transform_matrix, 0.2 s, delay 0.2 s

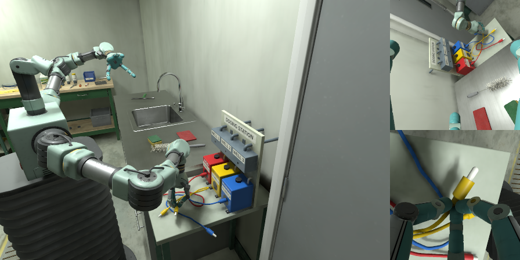R 389 -396 917, -20 -15 -97, -79 61 7, 1, tips 0 -13 145, 8 5 144, -2 4 147. L 446 196 1391, 2 -93 -38, -89 16 -43, 142, tips 0 82 147, 71 -41 147, -71 -41 147. Base. Camera 51 -1006 1580, 54 73 -42, 80 -60 -2
right matrix: -0.581 -0.788 -0.204 0.389 -0.777 0.612 -0.148 -0.396 0.242 0.073 -0.968 0.917; gripper: 0.001; thumb: 0.000 -0.013 0.145; index: 0.008 0.005 0.144; middle: -0.002 0.004 0.147
left matrix: -0.460 -0.887 0.019 0.446 -0.342 0.158 -0.926 0.196 0.819 -0.433 -0.376 1.391; gripper: 0.142; thumb: 0.000 0.082 0.147; index: 0.071 -0.041 0.147; middle: -0.071 -0.041 0.147
base: 0.000 0.000 0.000

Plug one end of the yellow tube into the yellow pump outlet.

right matrix: -0.177 -0.979 -0.099 0.412 -0.954 0.195 -0.227 -0.386 0.241 0.054 -0.969 0.927; gripper: 0.007; thumb: 0.000 0.003 0.136; index: -0.008 -0.005 0.133; middle: 0.020 -0.011 0.128
left matrix: -0.461 -0.887 0.019 0.446 -0.342 0.158 -0.926 0.196 0.819 -0.434 -0.376 1.391
